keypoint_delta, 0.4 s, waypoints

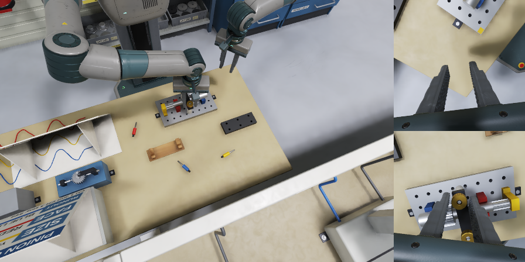R 18 843 467, 0 100 0, -100 0 -2, 35. L 172 795 621, 0 100 0, -89 0 45, 36. Camera 942, 5 93 38, 100 -6 0

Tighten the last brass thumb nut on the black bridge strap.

R500500500473499547528499454 L500500500
